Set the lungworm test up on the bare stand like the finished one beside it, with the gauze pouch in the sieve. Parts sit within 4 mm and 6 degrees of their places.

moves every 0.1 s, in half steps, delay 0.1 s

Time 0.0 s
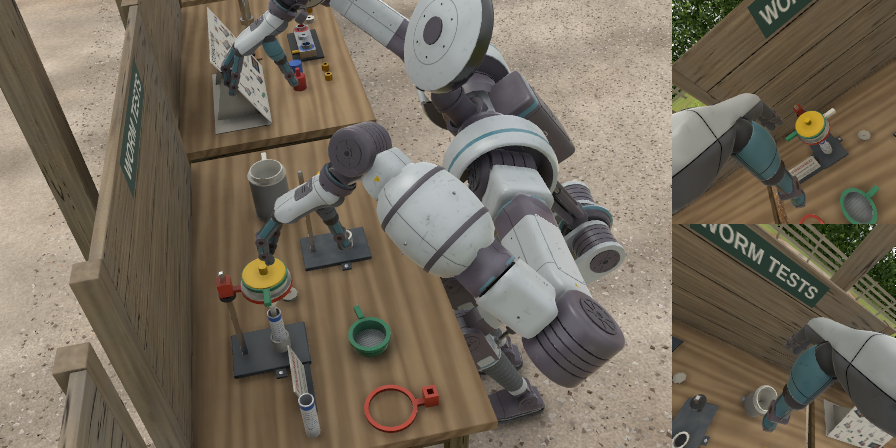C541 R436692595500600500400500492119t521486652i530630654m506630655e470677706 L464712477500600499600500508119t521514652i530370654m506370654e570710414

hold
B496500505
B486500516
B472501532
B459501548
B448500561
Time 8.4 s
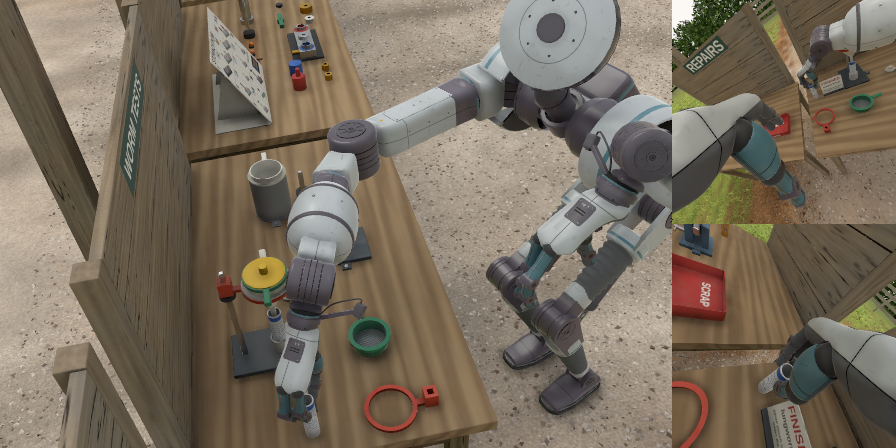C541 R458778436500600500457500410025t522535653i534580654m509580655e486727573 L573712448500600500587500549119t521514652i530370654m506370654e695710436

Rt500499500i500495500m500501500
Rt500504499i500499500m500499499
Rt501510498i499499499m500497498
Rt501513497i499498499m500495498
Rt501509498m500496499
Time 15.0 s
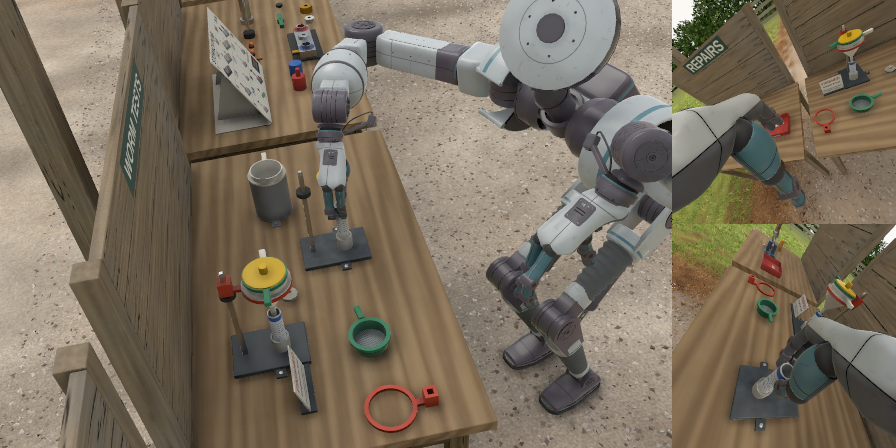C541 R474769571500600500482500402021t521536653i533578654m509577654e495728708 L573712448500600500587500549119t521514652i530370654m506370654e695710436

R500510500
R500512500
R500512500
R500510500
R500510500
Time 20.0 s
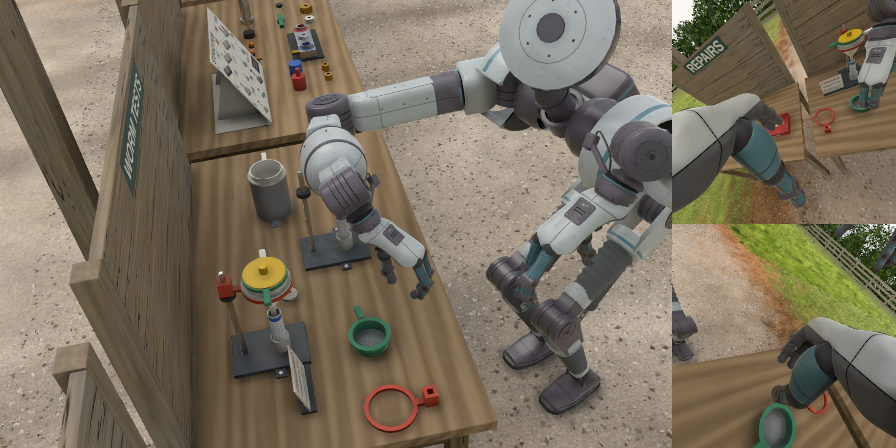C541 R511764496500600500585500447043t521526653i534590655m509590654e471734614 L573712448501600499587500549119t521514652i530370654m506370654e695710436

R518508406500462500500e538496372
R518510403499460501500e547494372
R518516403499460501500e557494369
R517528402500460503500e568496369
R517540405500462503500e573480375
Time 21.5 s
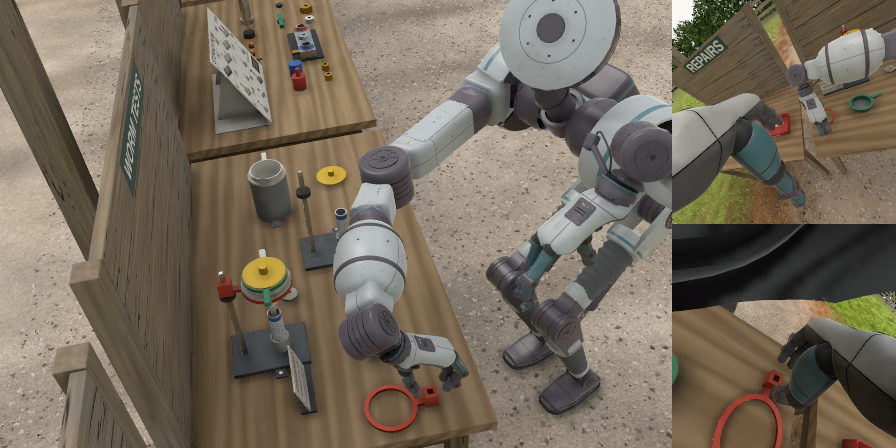C541 R519787450500600499598500519043t521526653i534590655m509590654e504732550 L573712448500600500587500549119t521514652i530370654m506370654e695710436

R500538503t500502500i500498500m500498500
R500546503t500503500i500499500m500499500
R500540500t501509499i499496499m500496499
R500524500t500500501i499500500m500499500
Rt500505499i500497499m500497499
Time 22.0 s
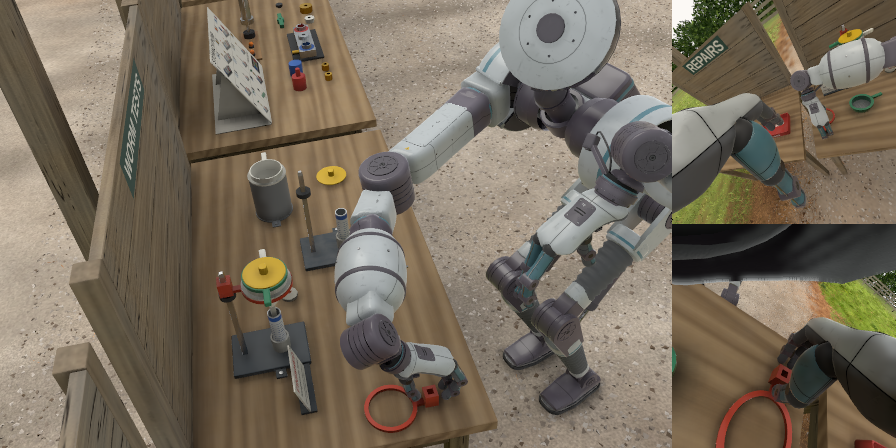C541 R519796451501600500598500518036t522531653i533587654m509587654e504738550 L573712448500600500587500549119t521514652i530370654m506370654e695710436

Rt499497501i500500501m500501501
R500500500t500502500i501498500m500498500
Rt500503501i500497501m500496501
Rt500505500i500495500m500495500
Rt500505500i500495500m500495500
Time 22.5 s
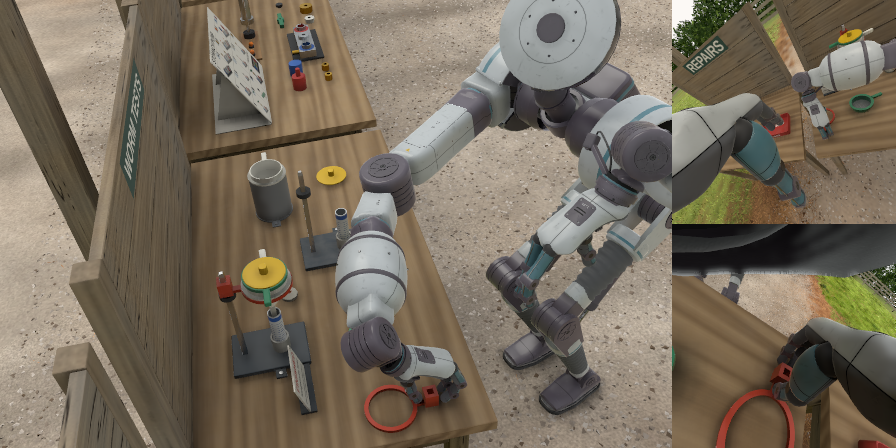C541 R519797451500600499598500518033t522532653i534586654m509585654e504738551 L573712448500600500587500549119t521514652i530370654m506370654e695710436

Rt500505500i500494500m500495500
Rt500501500i500495500m500495500
Rt500504499i500498499m500498499
Rt501513496i499495498m500495497
Rt502523493i499492497m499492496
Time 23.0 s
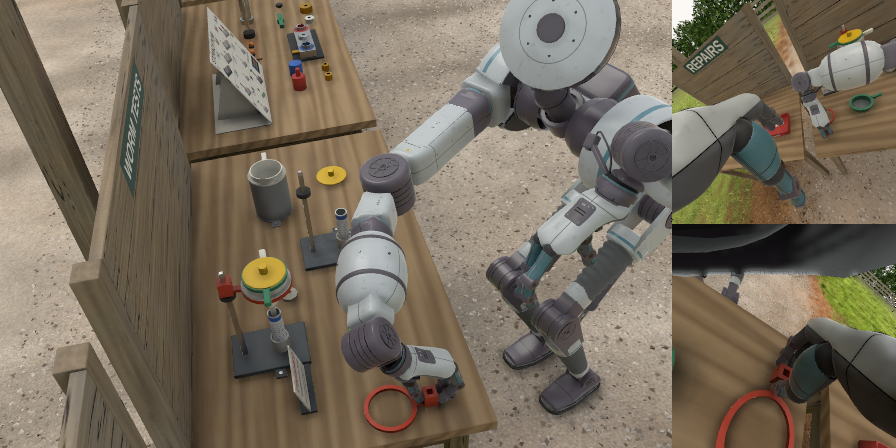C541 R519797451500600499598500518025t522534654i534580655m509580655e504738550 L573712448500600500587500549119t521514652i530370654m506370654e695710436

Rt502524492i498490497m499490496
Ri498489497m499489496
hold
Rt502522493
hold
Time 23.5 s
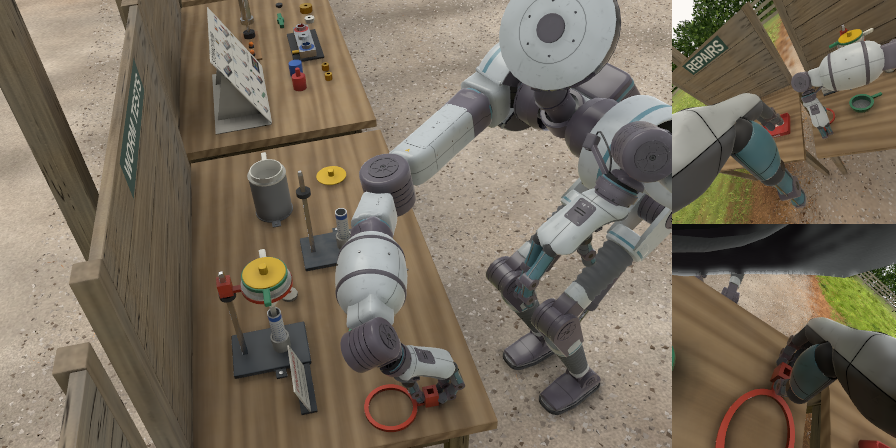C541 R519797451500600499598500518022t522537653i533580654m509580654e504738551 L573712448500600500587500549119t521514652i530370654m506370654e695710436

hold
R500480500e497482500
R500462500
R500448500
R501454501
R500468500
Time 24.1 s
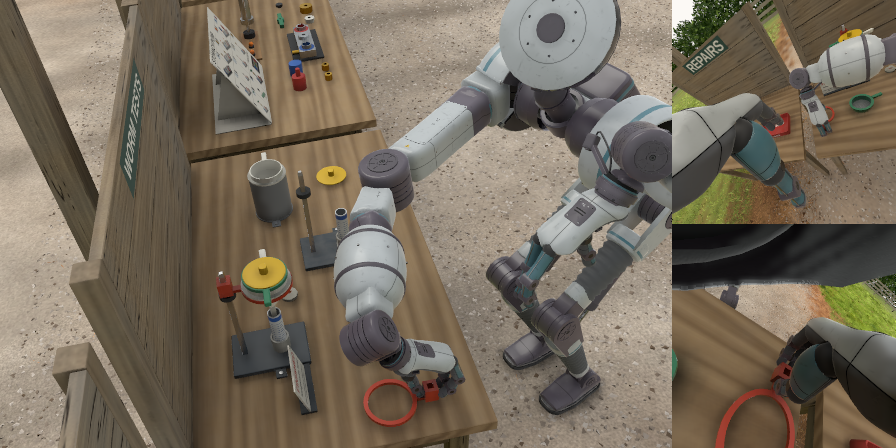C541 R519791451500600499598500518022t522537653i533580654m509580654e504734551 L573712448500600500587500549119t521514652i530370654m506370654e695710436

hold
hold
hold
R498470504501514501500
R497440508501528501500e465468536
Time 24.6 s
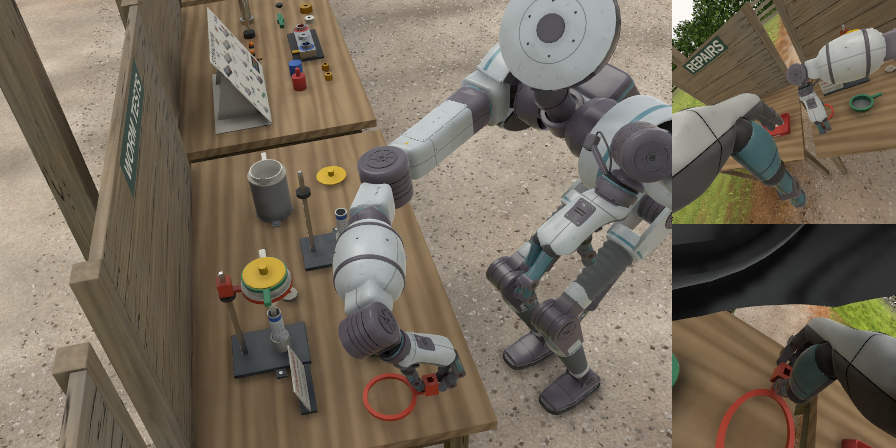C541 R519786451500600500598500518022t522537653i533580654m509580654e503732552 L573712448500600500587500549119t521514652i530370654m506370654e695710436

R489422518499536501500e449458557
R483424529499538499500e444464566
R477430537499540499500e441470577
R475438541499540499500e443474583
R473448548499540499500e444476588
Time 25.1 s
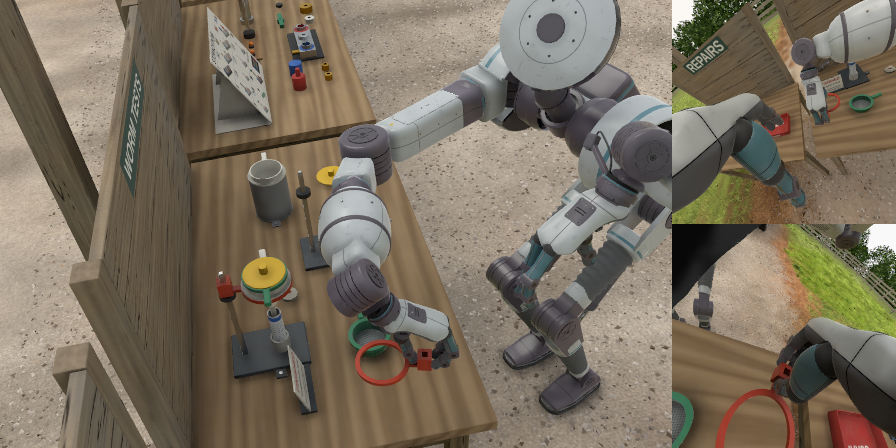C541 R516770456499600500599501488022t522537653i533580654m509580654e492724565 L573712448500600500587500549119t521514652i530370654m506370654e695710436

R470452551500540497500
R470458554501540499500
R470462554500540500500
R470466554499540499500e462476593
R469470555499540499500e468472593
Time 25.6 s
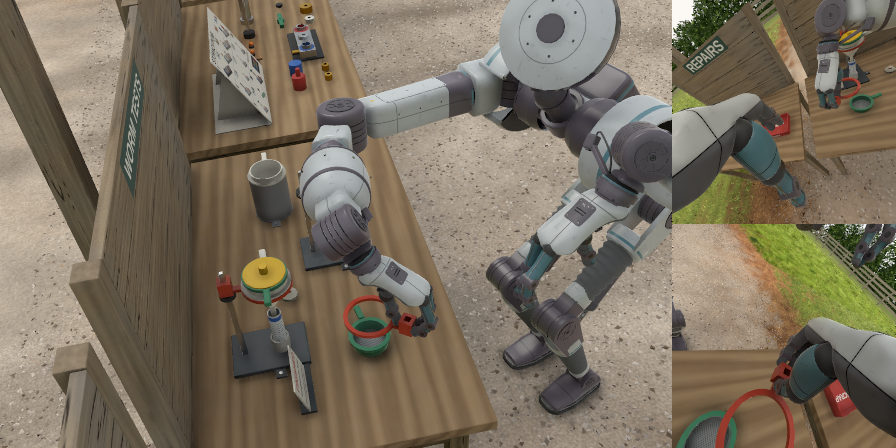C541 R509758469499600500588501453022t522537653i533580654m509580654e479718587 L573712448500600500587500549119t521514652i530370654m506370654e695710436

R469474555501540499500e474474591
R470474554500540500500e480470588
R470478554500540500500e482476588
R470474554499540499500e487472584
R470480554500538497500e491470583
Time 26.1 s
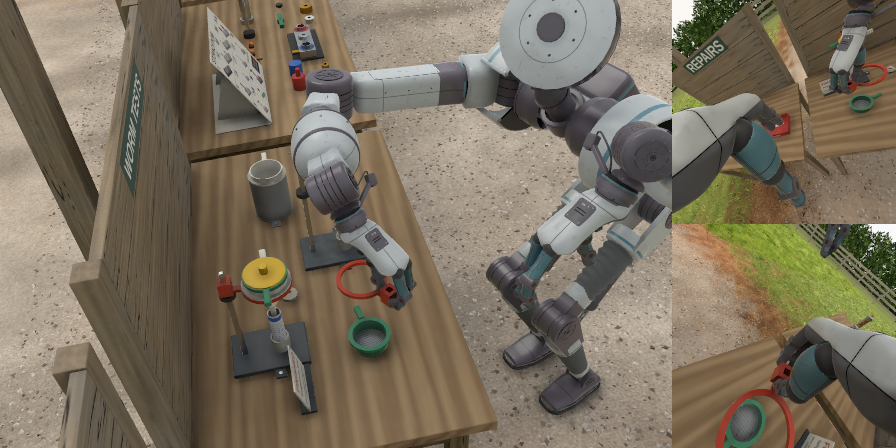C541 R501751483499600500566500425022t522537653i533580654m509580654e472710611 L573712448500600500587500549119t521514652i530370654m506370654e695710436

R469476552500538500500
R472478552500540500500t501522493i499489497
R472476552500540500500
R472476552500540500500
R470478551500540500500e509464570
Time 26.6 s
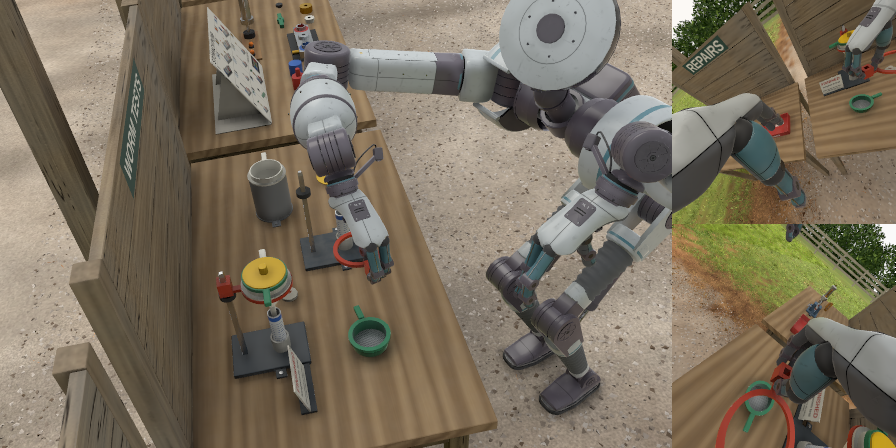C541 R492745498500600499531499405022t521537653i533580654m509580654e472701636 L573712448500600500587500549119t521514652i530370654m506370654e695710436

R470480551503538500500e512460567
R472476552503538500500
R472476552500540500500
R472478552500540500500
R470478554500540500500
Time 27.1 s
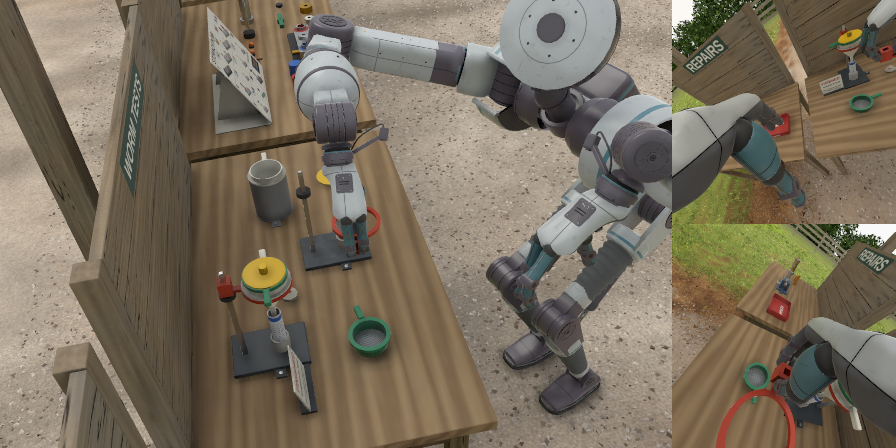C541 R486740510501600500499500400022t521537653i533580654m509580654e474694650 L573712448500600500587500549119t521514652i530370654m506370654e695710436

R470478554501540501500e520468552
R472476552501540501500e520470549
R472476552500538500500
R470478554500538500500e510504542
R469478555503540500500e508508536
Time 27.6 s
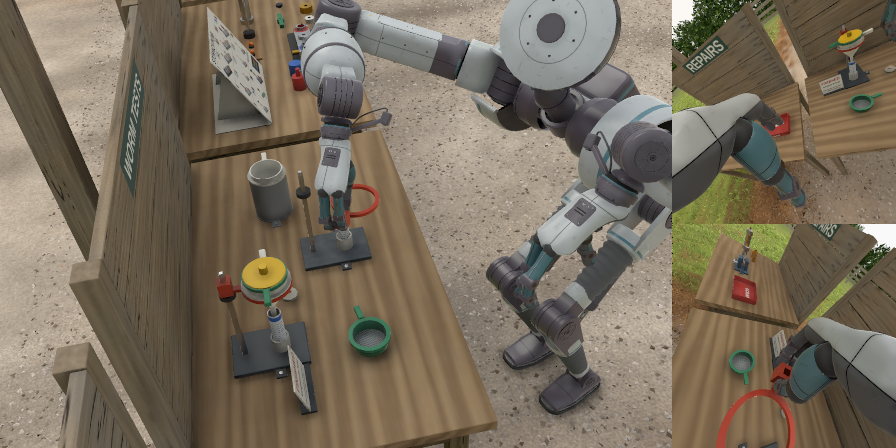C541 R477734526501600499460499408022t521537653i533580654m509580654e479689667 L573712448500600500587500549119t521514652i530370654m506370654e695710436

R469478555503540500500e511498533
R470474554500540500500e510504532
R472474555500540500500e507512532
R469478558503540500500
R464478559503540500500e508504527
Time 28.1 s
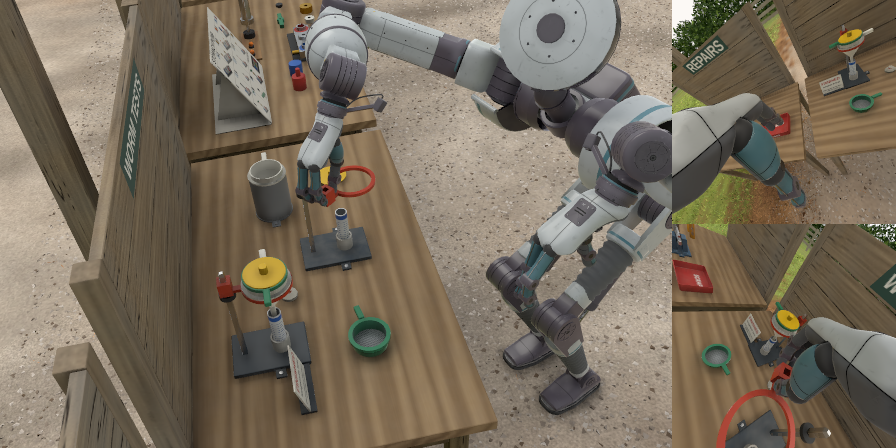C541 R470728539501600498432499426022t521537653i533580654m509580654e481691674 L573712448500600500587500549119t521514652i530370654m506370654e695710436

R466478560503540500500e504514523
R465482563503538500500
R464484565503538500500
R462490569500540500500
R462500569500540500500
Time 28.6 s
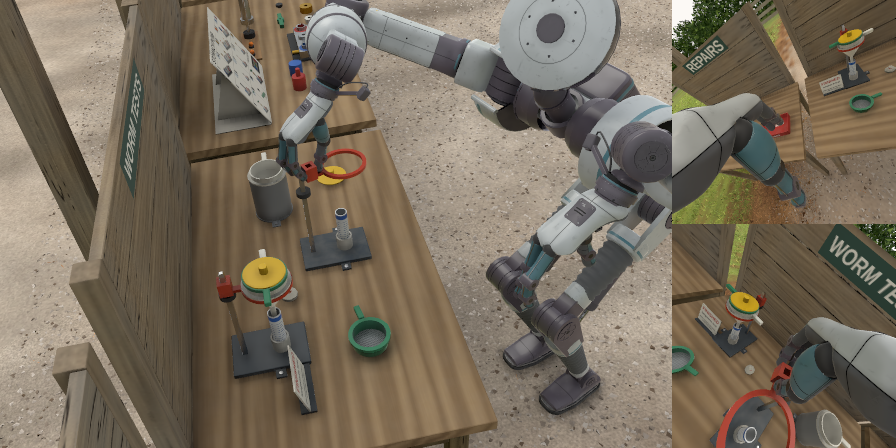C541 R460723555500600499411500455022t521537653i533580654m509580654e484693682 L573712448500600500587500549119t521514652i530370654m506370654e695710436

R470518554503534500500
R480530534503526500500e505502512
R491526514503514500500
hold
hold
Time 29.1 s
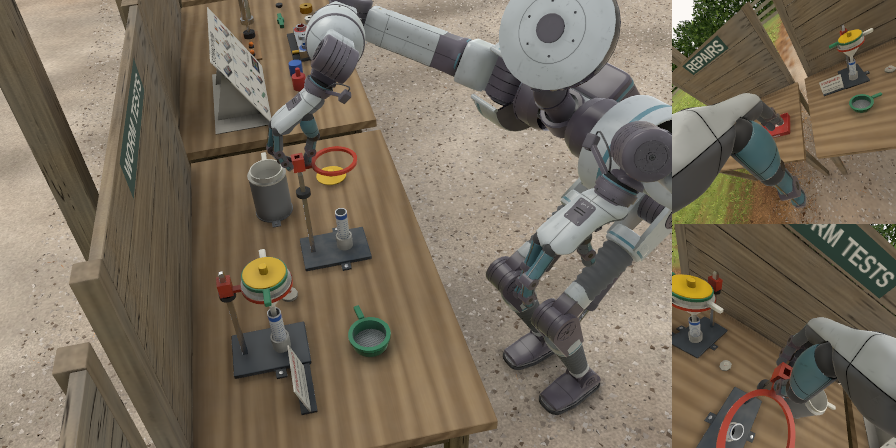C541 R454727567500600498402499480022t521537653i533580654m509580654e486695687 L573712448500600500587500549119t521514652i530370654m506370654e695710436

hold
hold
R500504500501502499500
R501508499
R501510499500502500500
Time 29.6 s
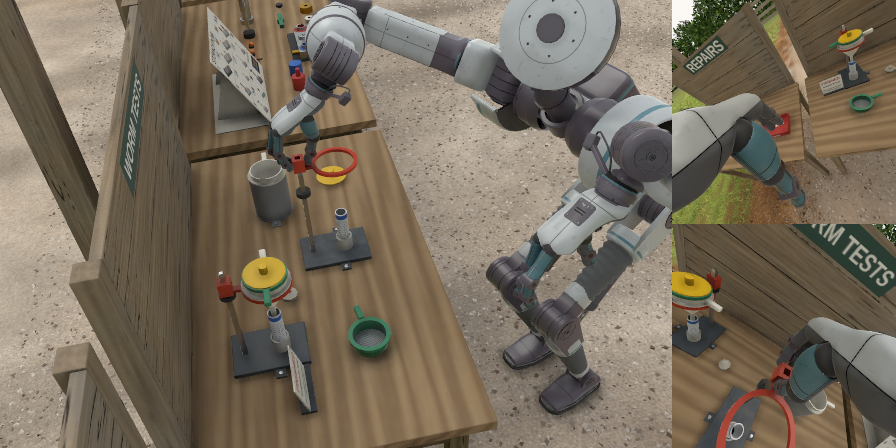C541 R454728567500600499402500481022t521537653i533580654m509580654e486695686 L573712448500600500587500549119t521514652i530370654m506370654e695710436

R500510500
R500510500
R500510500
R500510500
R500512500
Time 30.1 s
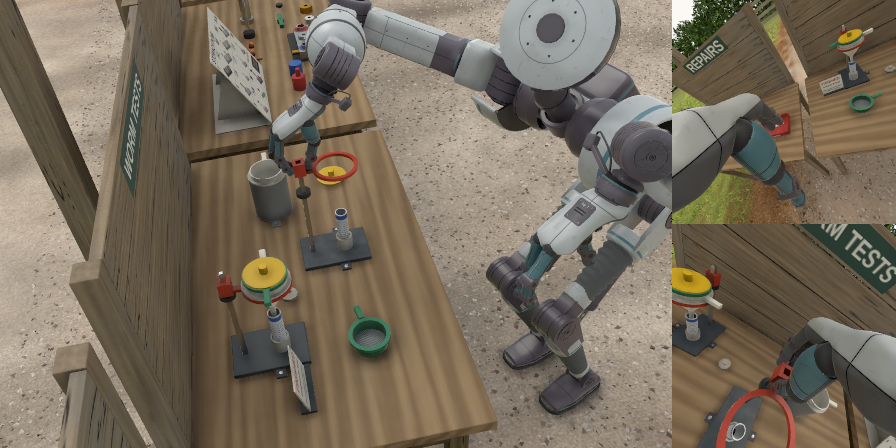C541 R454731567500600499402500482022t521537653i533580654m509580654e485696687 L573712448500600500587500549119t521514652i530370654m506370654e695710436

R500512500
R500510500
R500510500
R500510500
R500510500
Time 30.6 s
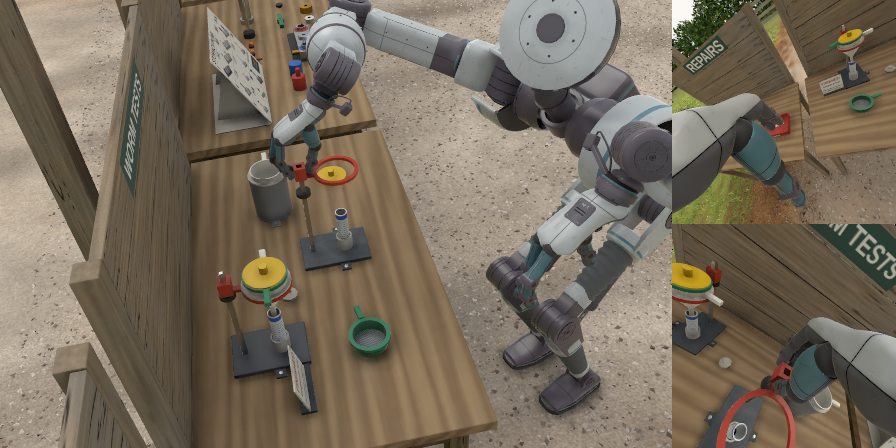C541 R454734567500600499402499481022t521537653i533580654m509580654e485698687 L573712448500600500587500549119t521514652i530370654m506370654e695710436

R500510500
R501512501
R501512501
R500510500
R500510500
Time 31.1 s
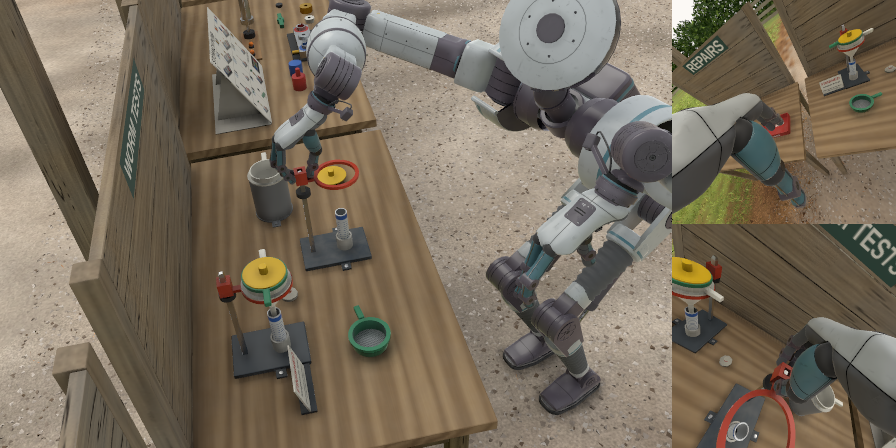C541 R454737567500600499402500482022t521537653i533580654m509580654e485699687 L573712448500600500587500549119t521514652i530370654m506370654e695710436

R500510500
R500510500
R500510500
R500510500
R500510500
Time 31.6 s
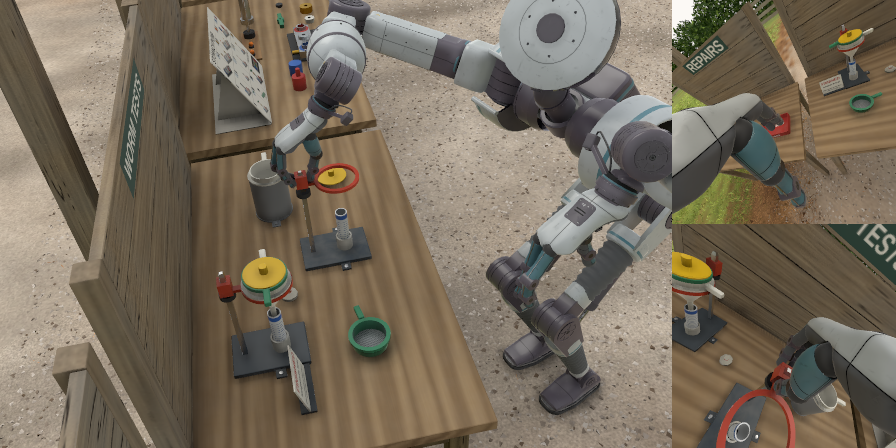C541 R454740567500600499402499482022t521537653i533580654m509580654e485700687 L573712448500600500587500549119t521514652i530370654m506370654e695710436

R500510500e501498501
R500510500
R500510500
R500512500
R500510500
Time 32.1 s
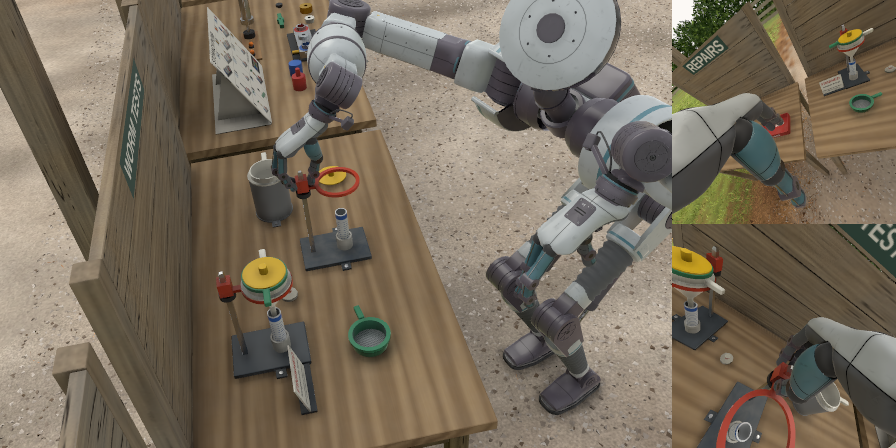C541 R454743567500600499402500481022t521537653i533580654m509580654e485701688 L573712448500600500587500549119t521514652i530370654m506370654e695710436

R500506500
hold
hold
hold
R500500500
hold
hold
hold
R500500500
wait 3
Rt501515496i499492498m500492498
Rt500504499i500498499m500498499
Rt500499500i500501500m500501500
hold
Ri500501500m500501500
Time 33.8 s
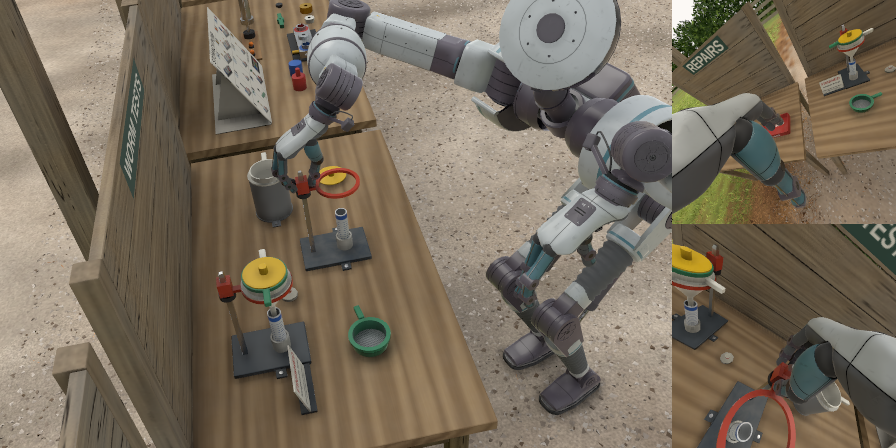C541 R454743567500600499402500482025t521536653i533581654m509581654e485701688 L573712448500600500587500549119t521514652i530370654m506370654e695710436

Rt500499500i500501500m500501500
Rt500497500i500503500m500503500
Rt500493500i500506500m500506500
Rm500505500
Rt500496500i500503500m500503500
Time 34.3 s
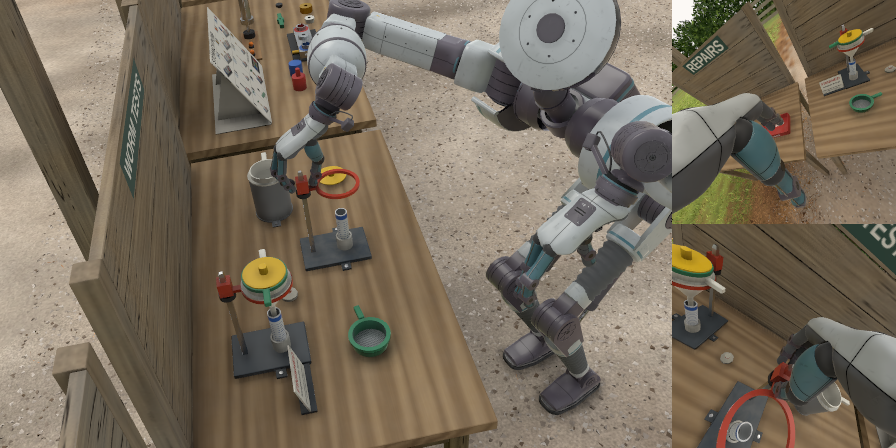C541 R454743567500600499402500481037t521530653i533587654m509587654e485701688 L573712448500600500587500549119t521514652i530370654m506370654e695710436

hold
Ri500499500
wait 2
R500478500
R499454501
R498432504500496500500
R494428511500490500500t500498500i500502500m500502500e511478509
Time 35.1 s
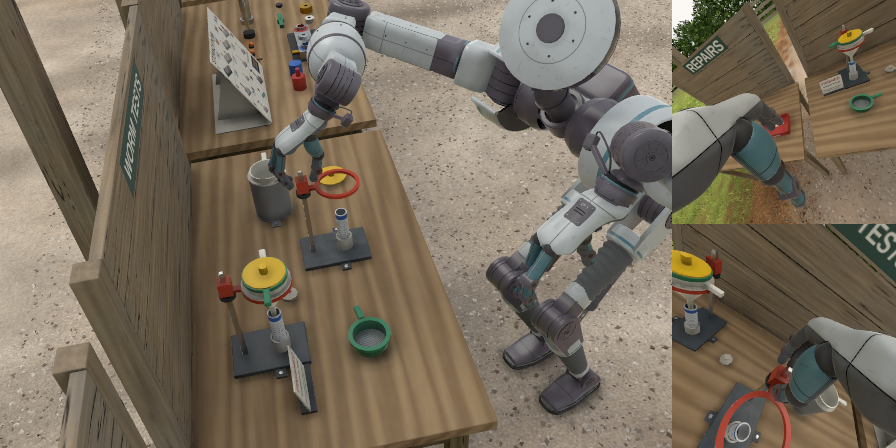C541 R454737567500600499402500481038t521528653i533587654m509588654e485699688 L573712448500600500587500549119t521514652i530370654m506370654e695710436

R480444531500484500500t500495500i500506500m500505500e521488532
R467468553500480500500t500491500i500509500m500509500
R458498567500476500500t500489500i500511500m500510500
R453518574500474500500t500488500i500511500m500511500
R452530575500472500500t500488500i500511500m500511500
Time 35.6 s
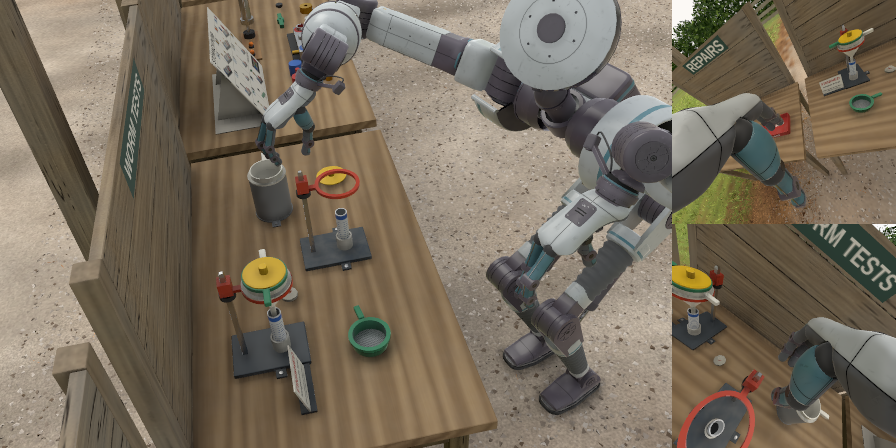C541 R446728578500600500406500465058t521519653i533597654m509597655e492703701 L573712448500600500587500549119t521514652i530370654m506370654e695710436

R452530575500470500500t501488500i500511500m500511500
R452530575500470500500t501489500i500512500m500512500e542530559
R453530574500470500500t500489500i500512500m500512500
R453530574500470500500t500489500i500511500m500511500
R453534574500470500500
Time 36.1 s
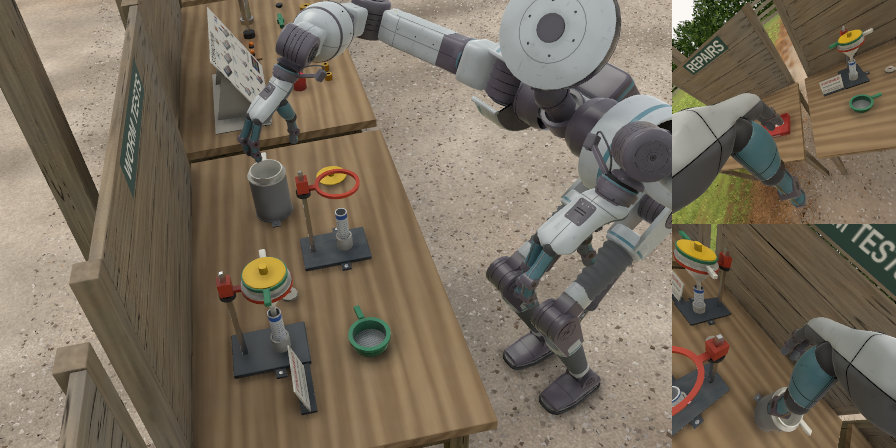C541 R435735596500600500418500443090t521503653i534614655m509613655e501710713 L573712448500600500587500549119t521514652i530370654m506370654e695710436

R455544570500470500500
R461554562500472500500
R472568547500474500500
R480576531500476500500
R489566518500482500500
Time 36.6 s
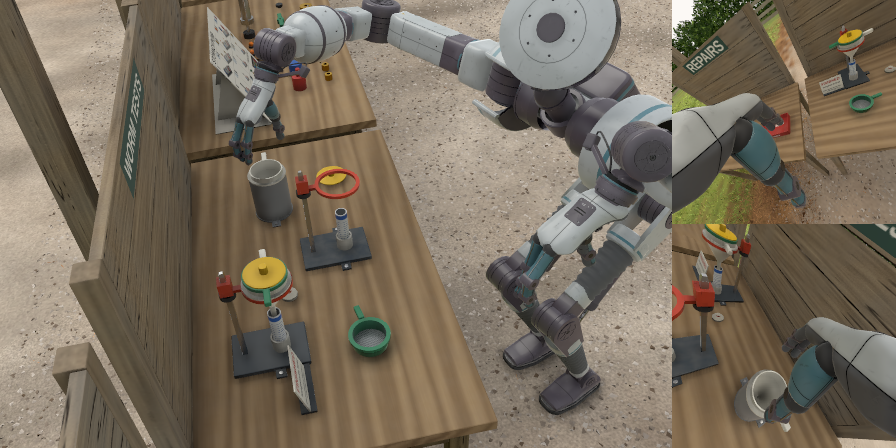C541 R424750613500600500437500422104t521495653i534620655m509620655e508719722 L573712449500600500587500549119t521514652i530370654m506370654e695710436

R495546507500490500500
R499522501500496500500
hold
hold
R501516499
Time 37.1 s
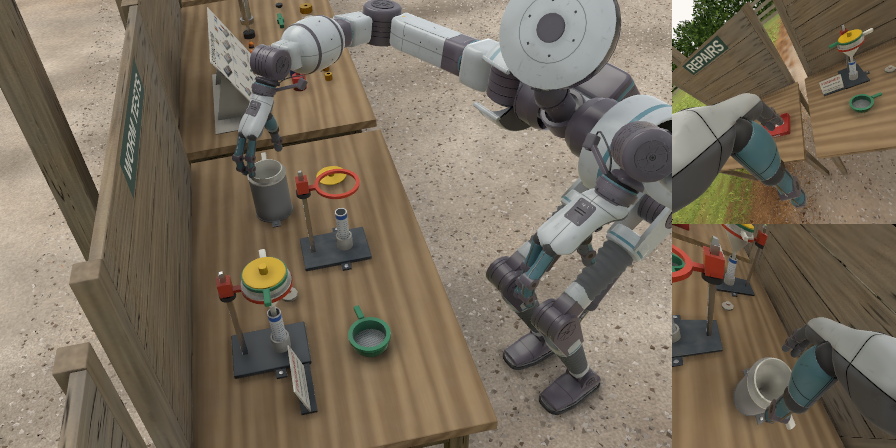C541 R423758615500600500443500418104t521495653i534620655m509620655e509720723 L573712448500600500587500549119t521514652i530370654m506370654e695710436

R500534497t500502500i500498500m500499500
R500542497i500499500
R500536500t500507501i500497501m500497500
R501520501501498501500t500501500i500499500m500498500
Rt500505501i500497500m500498500
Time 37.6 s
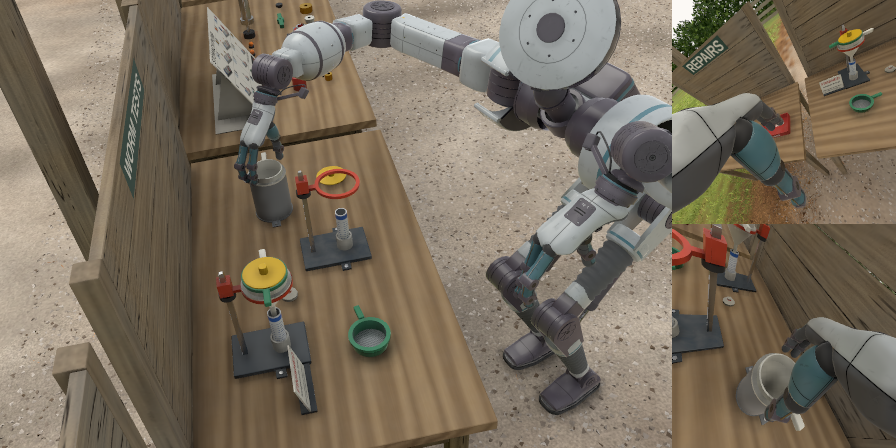C541 R423766615500600500443500418099t521499654i534618655m509618655e509722723 L573712448500600500587500549119t521514652i530370654m506370654e695710436

R501500499500500500500t500498500i500501500
Rt500500499i500501500
Rt500504500i500499500m500497500
Rt500500499
Rt500503500i500497500m500495500
Rt500504500i500497500m500495500
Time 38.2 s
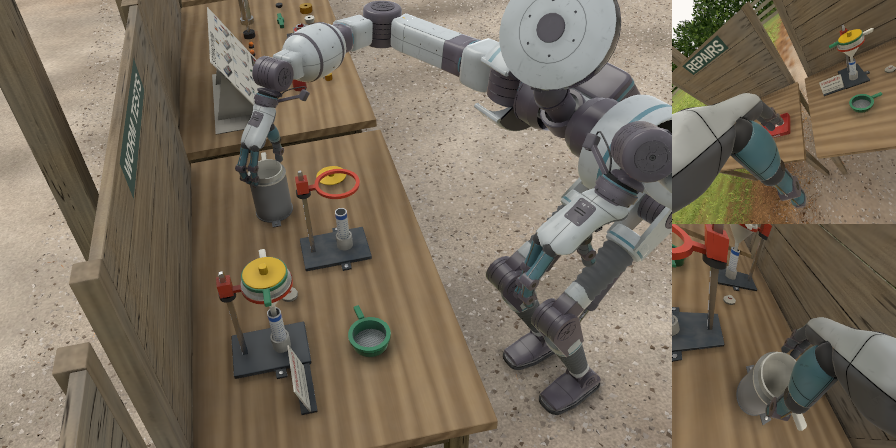C541 R423766615500600500443500418093t522502654i533616655m509615655e509722723 L573712448500600500587500549119t521514652i530370654m506370654e695710436

Ri500497500m500495500
Rt500505500i500497500m500495500
Rt500499500i500497500m500500499
Ri500497500
Ri500497500
Ri500497500m500500501
Ri500496500m500500501
Rt500503500i501500500m500498500
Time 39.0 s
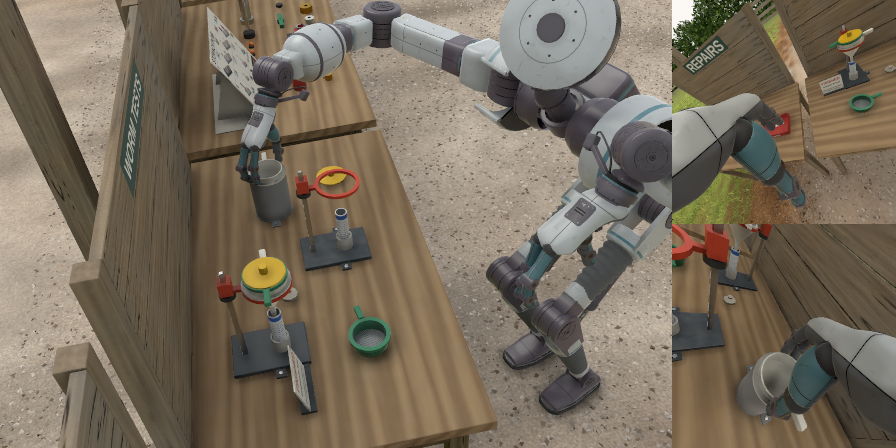C541 R424766615500600500443500418087t522503653i533610655m509612654e509722723 L573712448500600500587500549119t521514652i530370654m506370654e695710436

Rt500509501i500498500m500495500
Rt500516500i500495500m500493499
Rt501516500i499493500m500492499
Rm500491499
Ri499493500m500490499
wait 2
R500480500e499488499 Le500502500
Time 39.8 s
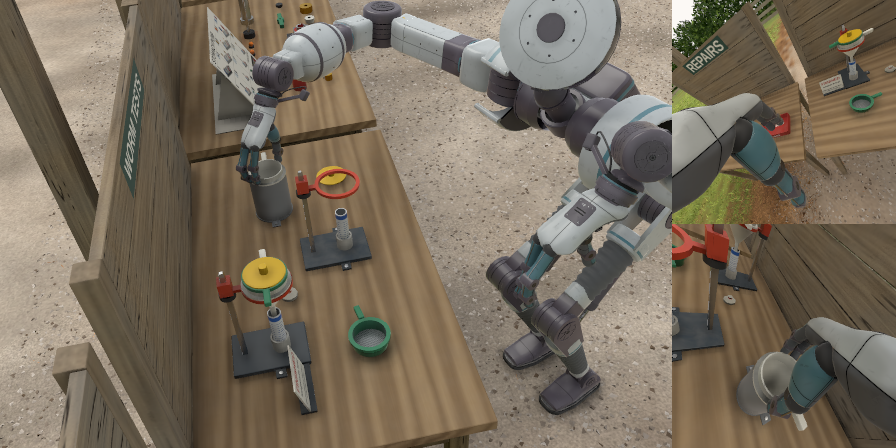C541 R424766615500600500443500418084t522506653i534609655m509611654e509722723 L573712448500600500587500549119t521514652i530370654m506370654e695710436

R500458500
R500442500
R500446500
R500466500
R500488500
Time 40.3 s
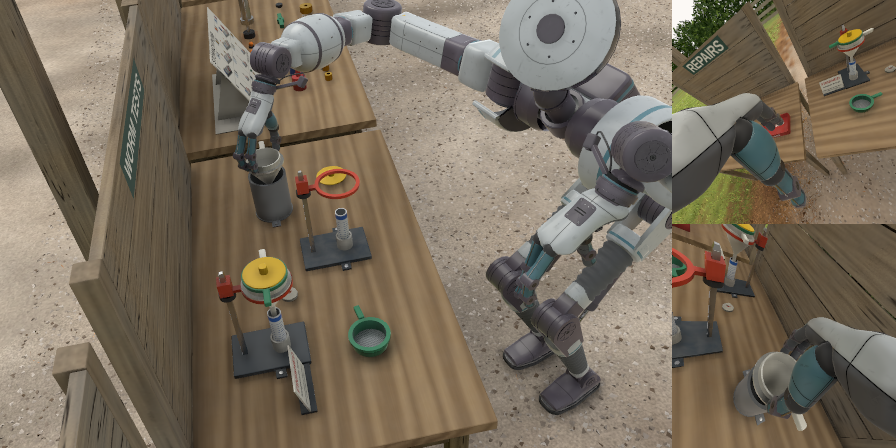C541 R424755615500600500443500418084t522506653i534609655m509611654e509719723 L573712448500600500587500549119t521514652i530370654m506370654e695710436

hold
hold
R500470500
R503436497
R507408493
R513400488
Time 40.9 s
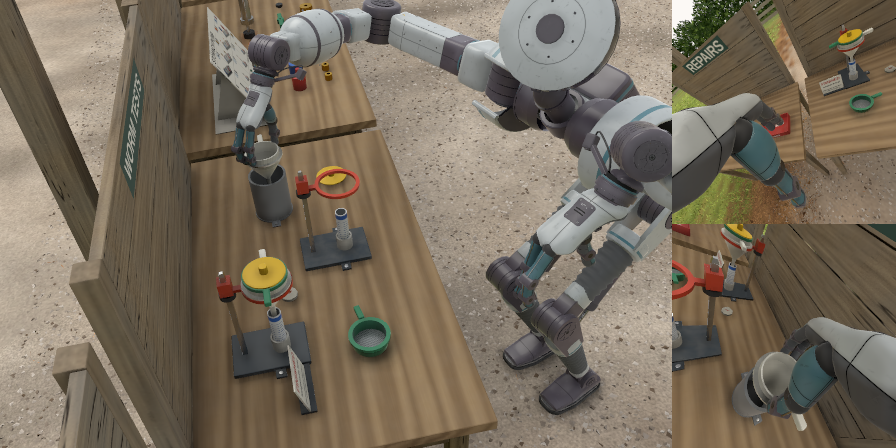C541 R424749615500600500443500418084t522506653i534609655m509611654e508718722 L573712449500600500587500549119t521514652i530370654m506370654e695710436

R521396481e485466481
R530400473501500501500
R542408463
R556424452
R565438444
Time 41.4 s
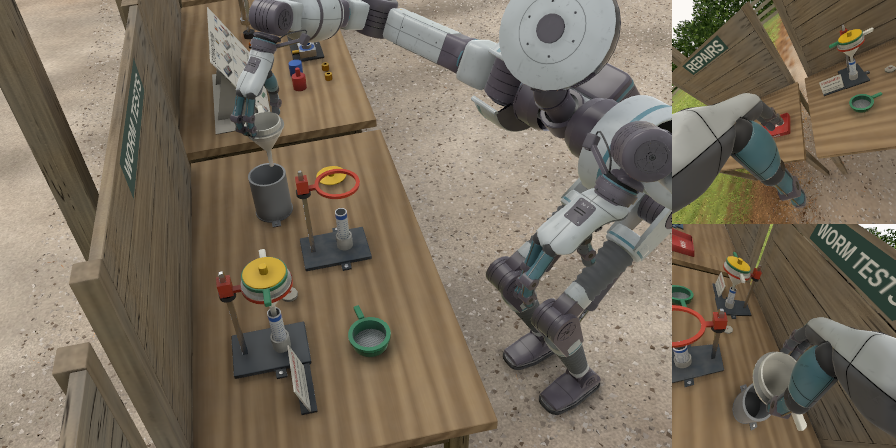C541 R430723609499600500443500418084t522506653i534609655m509611654e504711717 L573712448500600500587500549119t521514652i530370654m506370654e695710436

R573448437500500500500
R574454433
R576456435
R574456436500500500500
R574456436e471480459
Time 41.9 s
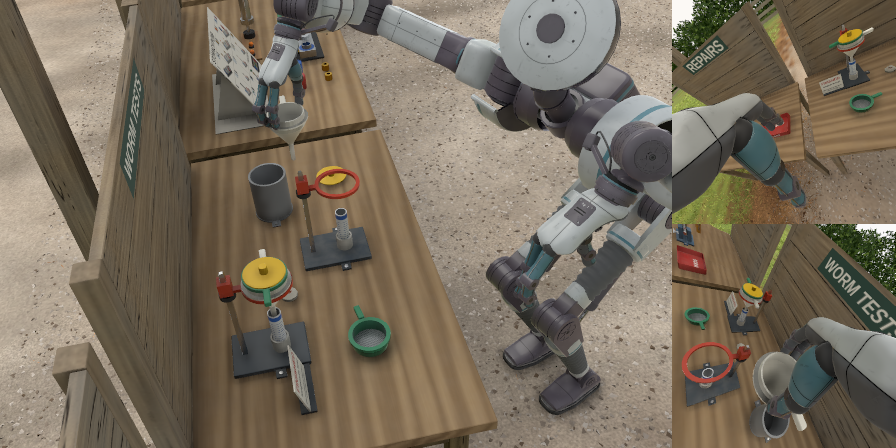C541 R449709593498600501443500418084t522506653i534609655m509611654e499704711 L573712448501600500587500549119t521514652i530370654m506370654e695710436

R576454435e466482450
R574458436500500500500
R571470439
R565490444
R546530461
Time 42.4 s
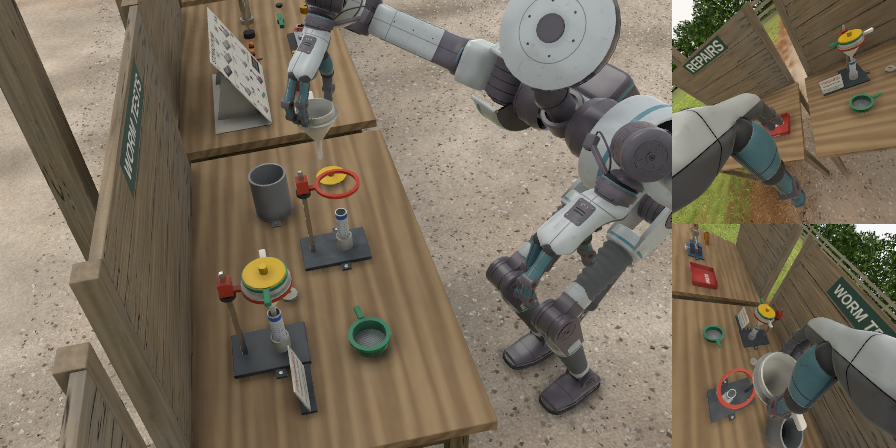C541 R468699576497600501443499418084t522506653i534609655m509611654e492698699 L573712448501600500587500549119t521514652i530370654m506370654e695710436

R524568479e498518504
R507596493500500500500e506534524
R501606499e508538527
R500610500e510540529
R500604500499500501500
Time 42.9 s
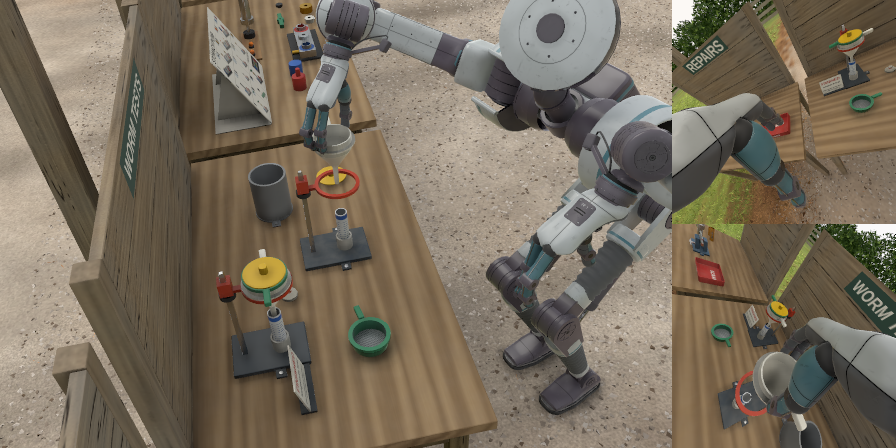C541 R475719571497600501443499418084t522506653i534609655m509611654e491705701 L573712449500600500587500549119t521514652i530370654m506370654e695710436

R500584500
R500562500
R500532500
hold
hold
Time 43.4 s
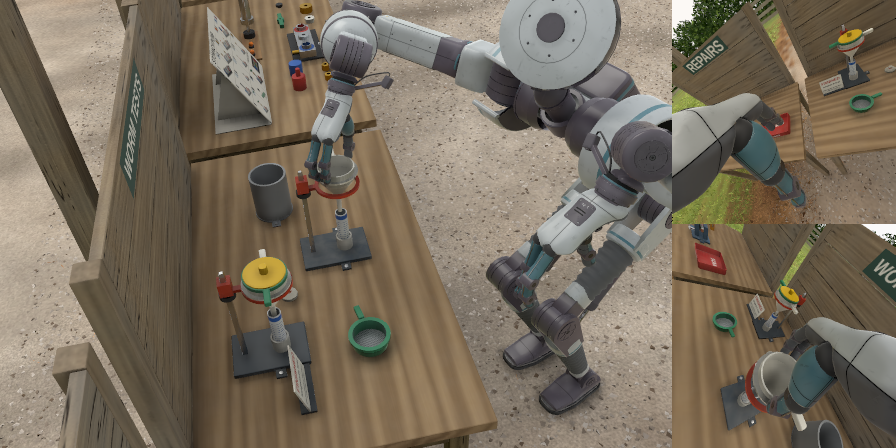C541 R475735571497600501443499418084t522506653i534609655m509611654e493710704 L573712448500600500587500549119t521514652i530370654m506370654e695710436

hold
hold
R499504501
R499508501
R500510500
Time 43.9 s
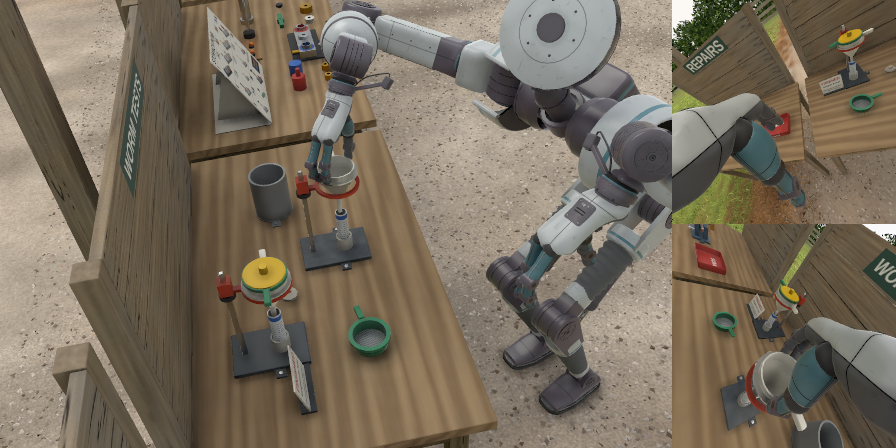C541 R475736571497600501443499418084t522506653i534609655m509611654e493710704 L573712448500600500587500549119t521514652i530370654m506370654e695710436

R500510500
R500510500
R500512500
R500512500
R500512500
